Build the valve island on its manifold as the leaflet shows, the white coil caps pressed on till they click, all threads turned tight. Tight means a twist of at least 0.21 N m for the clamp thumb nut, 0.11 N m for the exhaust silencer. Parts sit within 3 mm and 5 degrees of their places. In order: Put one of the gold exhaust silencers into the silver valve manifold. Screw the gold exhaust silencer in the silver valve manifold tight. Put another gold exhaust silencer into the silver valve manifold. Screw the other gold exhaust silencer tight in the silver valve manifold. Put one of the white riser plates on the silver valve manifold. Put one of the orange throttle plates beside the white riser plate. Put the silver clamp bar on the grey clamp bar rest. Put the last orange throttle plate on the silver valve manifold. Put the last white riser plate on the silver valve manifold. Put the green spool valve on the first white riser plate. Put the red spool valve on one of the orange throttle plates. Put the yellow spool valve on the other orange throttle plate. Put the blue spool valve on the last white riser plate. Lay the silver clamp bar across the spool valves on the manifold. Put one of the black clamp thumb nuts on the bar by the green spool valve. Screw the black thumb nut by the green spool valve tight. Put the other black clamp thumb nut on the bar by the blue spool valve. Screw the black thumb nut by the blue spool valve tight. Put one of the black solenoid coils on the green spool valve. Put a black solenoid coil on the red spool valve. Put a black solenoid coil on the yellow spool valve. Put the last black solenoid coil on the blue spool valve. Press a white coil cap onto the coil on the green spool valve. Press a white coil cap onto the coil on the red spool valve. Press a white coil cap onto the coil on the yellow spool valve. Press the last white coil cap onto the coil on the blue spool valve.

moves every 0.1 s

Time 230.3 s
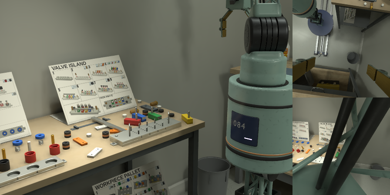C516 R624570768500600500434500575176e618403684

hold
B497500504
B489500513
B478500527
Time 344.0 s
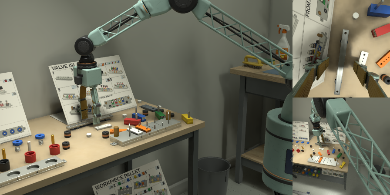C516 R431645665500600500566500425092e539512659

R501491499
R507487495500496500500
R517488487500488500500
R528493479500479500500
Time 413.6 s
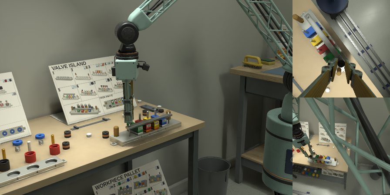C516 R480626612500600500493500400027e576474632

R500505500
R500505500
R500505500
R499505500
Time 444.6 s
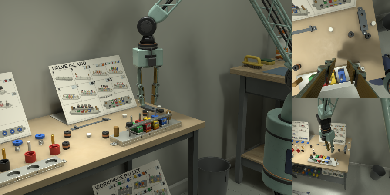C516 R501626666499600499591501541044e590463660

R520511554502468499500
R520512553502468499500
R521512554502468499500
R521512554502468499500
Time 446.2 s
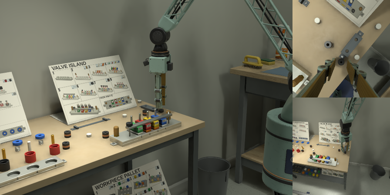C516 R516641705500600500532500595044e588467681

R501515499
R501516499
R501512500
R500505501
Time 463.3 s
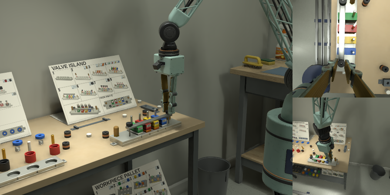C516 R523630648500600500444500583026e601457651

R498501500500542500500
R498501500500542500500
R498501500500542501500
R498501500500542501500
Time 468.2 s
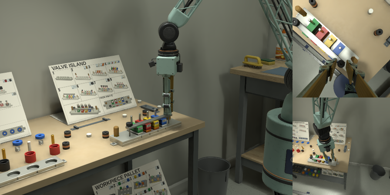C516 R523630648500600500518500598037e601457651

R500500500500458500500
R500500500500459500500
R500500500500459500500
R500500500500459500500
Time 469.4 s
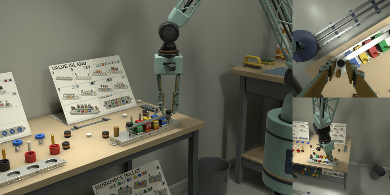C516 R523630648500600500401500489037e601457650

R500500500500459500500
R500500500500459500500
R500500500500459500500
R500500500500458500500
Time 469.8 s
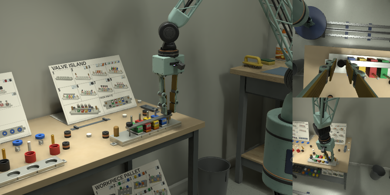C516 R523630648500600500425500434037e601457650

R500500500500458500500
R500500500500459500500
R500500500500464500500
R500500500500479500500
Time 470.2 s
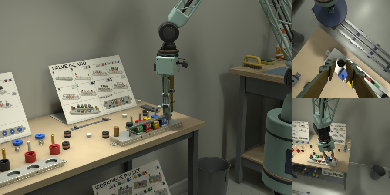C516 R523630648500600500469500405037e601457650

hold
hold
R500500500500500500463
hold
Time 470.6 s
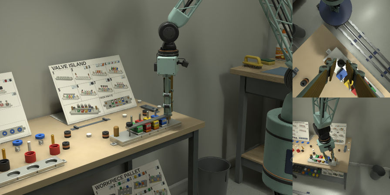C516 R523630648500600500480500402037e601457650

hold
hold
R500500500500501500500
R500500500500513500500
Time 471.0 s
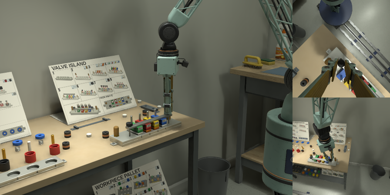C516 R523630648500600500480500402026e601457650

R500500500500529500500
R500500500500539500500
R500500500500541500500
R500500500500542500500
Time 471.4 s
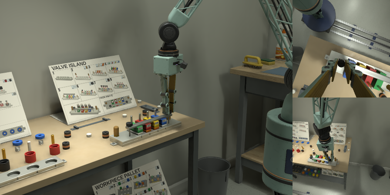C516 R523630648500600500441500419026e601457651

R500500499500542500500
R500500499500542500500
R499500499500541500500
R499500499500541500500
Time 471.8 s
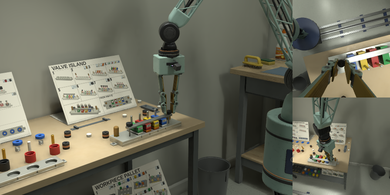C516 R523630648499600500403500476026e601457650

R499500499499541500500
R499500499499542500500
R499500499499542500500
R499500499500541500500
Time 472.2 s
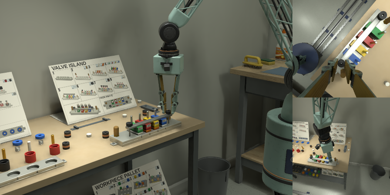C516 R523630648500600500407500536026e601457650

R499500499500541500500
R499500499499542500500
R498500500499542501500
R498500500499541501500
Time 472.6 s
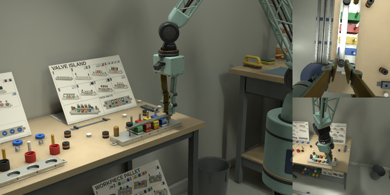C516 R523630648500600500445500584026e601457650

R498500500500542500500
R498500500500542500500
R498500500500542501500
R498500500500541501500
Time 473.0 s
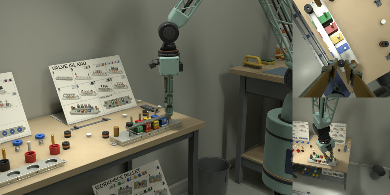C516 R523630648500600500504500600026e600457650

R498500500500541501500
R498500500500542500500
R499500500500542501500
R499500501500541501500
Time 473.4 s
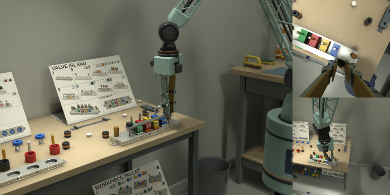C516 R523630648500600500555499584026e601457650

R499500501500541501500
R499500501499542500500
R499500501499542500500
R499500501500542501500
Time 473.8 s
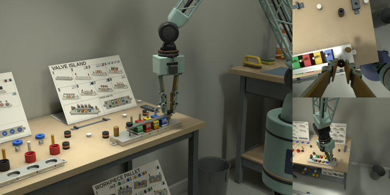C516 R523630648500600500593500537026e600457651

R499501500501541501500
R499501500500541501500
R499501501499542500500
R499501501499542500500
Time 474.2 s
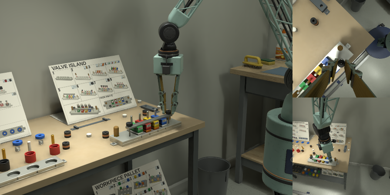C516 R523630648500600500595500469026e600457651

R499501501500542500500
R499501500501542500500
R499501500500541500500
R499501500500541501500
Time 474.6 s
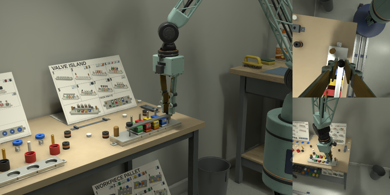C516 R523630648501600500559500420026e600457650

R499501501500540501500
R499501500500527500500
hold
hold
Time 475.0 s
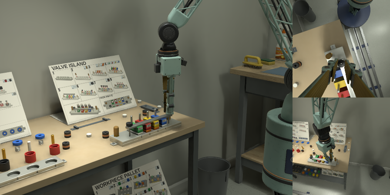C516 R523630648500600500524500403026e600457650

R499500500500500501500
hold
hold
R499500500500499500511
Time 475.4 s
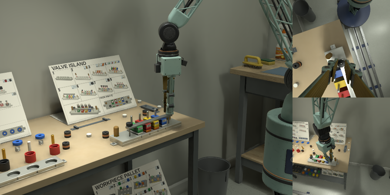C516 R523630648500600500524500403026e600457650

hold
hold
hold
R501501500500498500500
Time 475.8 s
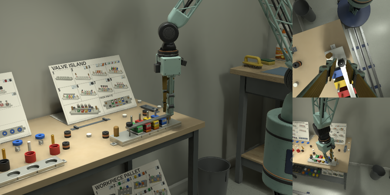C516 R522630648500600500525500403037e600457650

R501500500500485500500
R500500500500469500500
R500500500500461500500
R500500500500459500500
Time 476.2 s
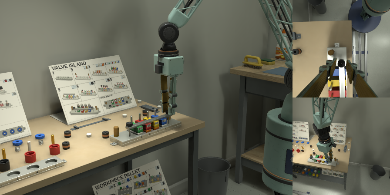C516 R523631648500600500558500419037e600457650

R500500500500459500500
R500500500500459500500
R500500500500460500500
R500500500500460500500
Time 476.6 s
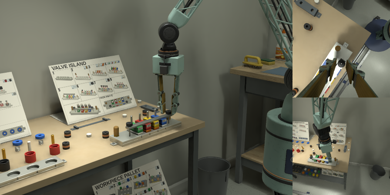C516 R523631648500600500591500459037e600457650

R500500501500459500500
R500500500500459500500
R500500500500459500500
R500500500500460500500
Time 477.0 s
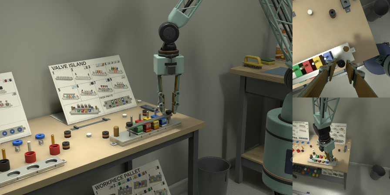C516 R523630648500600500597500526037e600457650

R500500500500460500500
R500500500500460500500
R500500500500459500500
R500500500500459500500
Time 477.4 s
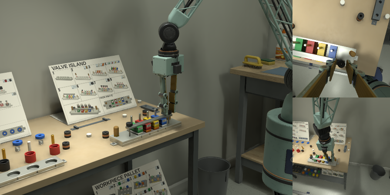C516 R523631648500600500565500576037e600457651

R500500500500460500500
R500500500501460500500
R500500500501460500500
R500500500500460500500
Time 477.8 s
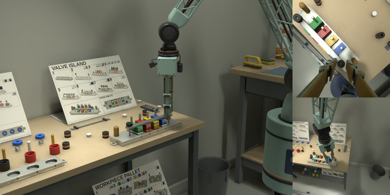C516 R523630648500600500511500599037e600457650

R500500501500459500500
R500500500500459500500
R500500499500460500500
R499500500500460500500
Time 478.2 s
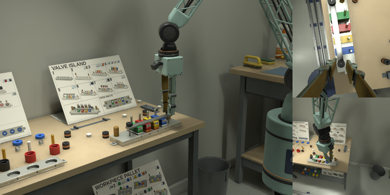C516 R523630648500600500452500588037e600457650

R500500500500459500500
R500500500500459500500
R500500500500460500500
R500500500500460500500
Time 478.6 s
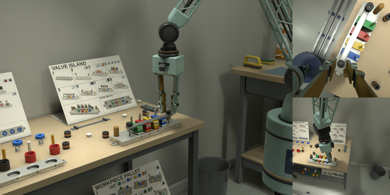C516 R522631648500600500411500545037e600457650

R500500500500459500500
R500500500500459500500
R500500500500460500500
R500500500500460500500
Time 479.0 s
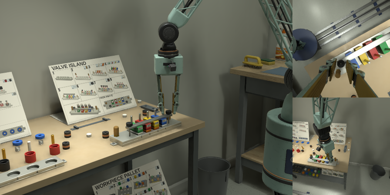C516 R523630648500600500401500486037e600457651

R500500500500460500500
R500500500500463500500
R500500500500478500500
hold
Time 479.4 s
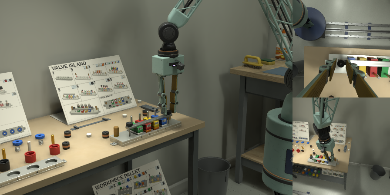C516 R522630648500600500418500442037e600457650

hold
R500500500500500501463
hold
hold
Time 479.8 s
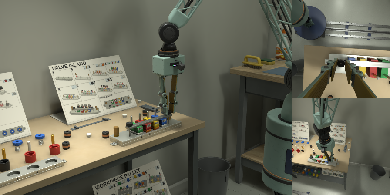C516 R523631648500600500420500440027e600457650

hold
R499500500500501500500
R499500500500511500500
R499500500500527500500
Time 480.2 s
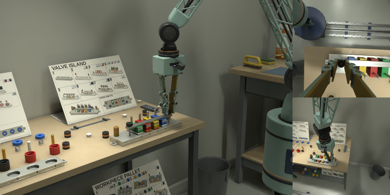C516 R523631648500600500419500442026e601457651

R499500500500538500500
R499500500500541500500
R499500500500541500500
R499500500500541500500
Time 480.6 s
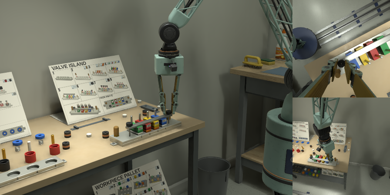C516 R523631648500600500400500491026e601457650

R499500500500542500500
R499500500500541500500
R499500500499541500500
R499499500499542500500
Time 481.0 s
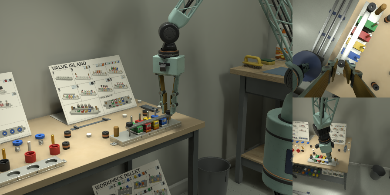C516 R523631648500600500417500555026e600457650

R499499500500542500500
R499499500500541500500
R499499500500541500500
R499499500500542501500
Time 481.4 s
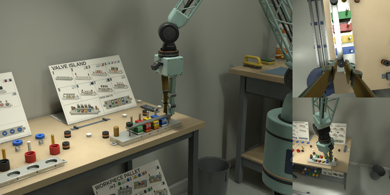C516 R523631648500600500456500590026e600457650

R499499500500542501500
R499499500500542501500
R498499500500542500500
R498499500500542500500
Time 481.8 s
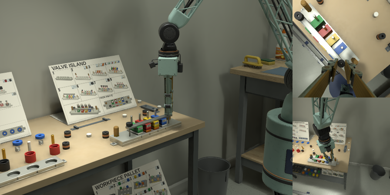C516 R523631648500600500522500598026e600457650

R499499500500542501500
R499499500500542501500
R499499500500542501500
R499499500499542500500
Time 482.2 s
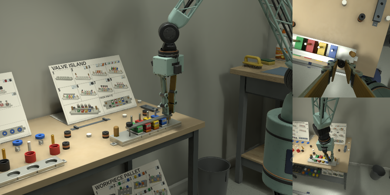C516 R523631648500600501573500568027e600457650

R500499500499542500500
R499500500500542500500
R499500499500541500500
R499500499500542500500
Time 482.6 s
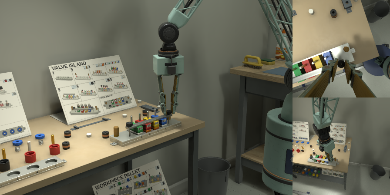C516 R523631648500600501599500514026e600457650

R499500499499542501500
R499500500499542501500
R499499500500542501500
R499499500500542500500
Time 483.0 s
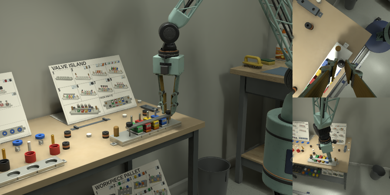C516 R523631648500600500589500455027e600457650

R499500499500541500500
R499500500500534500500
R499500500500519501500
hold
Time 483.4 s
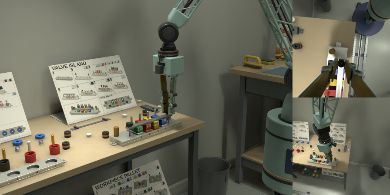C516 R523631648500600500561500421027e600457650

hold
R500500501500501500513
hold
hold
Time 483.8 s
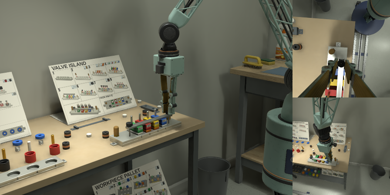C516 R523631648499600500560500420027e601457651

hold
R500499500
R499492499
R497484497500499500500
